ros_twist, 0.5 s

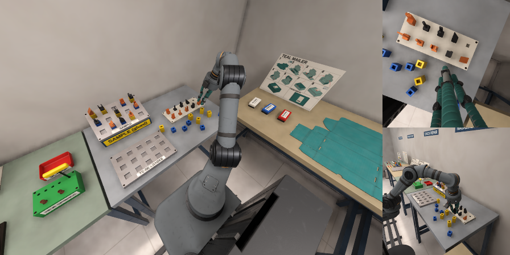R 507 -391 107, 29 19 -94, 88 -43 18, 26. Base. Camera -1 119 652, 51 -42 -75, -64 -77 0

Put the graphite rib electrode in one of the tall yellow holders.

twist: {linear: {x: -0.004, y: 0.001, z: -0.009}, angular: {x: 0.00, y: 0.00, z: 0.02}}
gripper: {position: 0.017}
cmd_vel: {linear: {x: 0.000, y: 0.000}, angular: {z: 0.000}}
